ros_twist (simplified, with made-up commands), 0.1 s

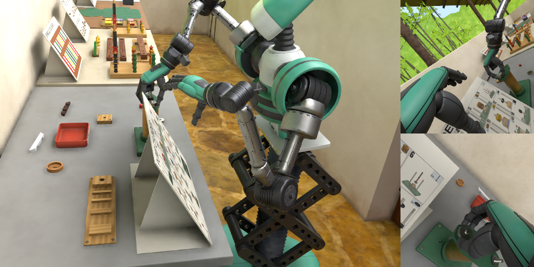R 474 -60 1009, -1 0 -100, 99 14 -1, 22, tips 17 29 124, 23 67 125, 5 66 124, -10 40 62, -21 39 56. L 410 206 1118, 31 -52 -80, -41 69 -60, 96, tips 15 12 123, 21 -106 124, 4 -106 125, -13 -107 122, -28 -104 102. Base. Camera 584 1169 1536, -20 -86 -46, -98 19 7

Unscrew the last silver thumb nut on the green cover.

right_twist: {linear: {x: 0.000, y: 0.000, z: 0.000}, angular: {x: 0.04, y: -0.03, z: 1.71}}
right_gripper: {position: 0.007}
right_thumb: {thumb_x: -0.008, thumb_y: -0.043, thumb_z: 0.030}
right_index: {index_x: 0.008, index_y: 0.030, index_z: 0.017}
right_middle: {middle_x: 0.007, middle_y: 0.031, middle_z: 0.017}
right_ring: {ring_x: 0.000, ring_y: 0.000, ring_z: -0.018}
right_little: {little_x: 0.001, little_y: 0.000, little_z: -0.013}
left_twist: {linear: {x: 0.000, y: 0.000, z: 0.000}, angular: {x: 0.00, y: 0.00, z: 0.00}}
left_gripper: {position: 0.096}
left_thumb: {thumb_x: 0.000, thumb_y: 0.000, thumb_z: 0.000}
left_index: {index_x: 0.000, index_y: 0.000, index_z: 0.000}
left_middle: {middle_x: 0.000, middle_y: 0.000, middle_z: 0.000}
left_ring: {ring_x: 0.000, ring_y: 0.000, ring_z: 0.000}
left_little: {little_x: 0.000, little_y: 0.000, little_z: 0.000}
cmd_vel: {linear: {x: 0.000, y: 0.000}, angular: {z: 0.00}}
